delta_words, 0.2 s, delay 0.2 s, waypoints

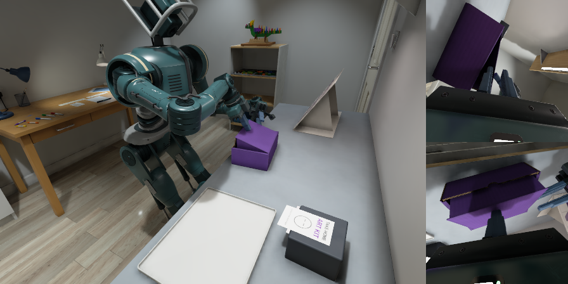R 130 370 836, 46 89 2, 33 -20 92, 0. L 204 391 936, -9 11 -99, 26 -96 -13, 20. Base. Camera 1278, -2 46 89, 100 3 0

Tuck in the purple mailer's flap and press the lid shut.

R left 7 down 24 away 3 tipaway 0 L right 21 up 35 away 37 tipaway 5 cw 2 tipright 4 close 20 B500500500
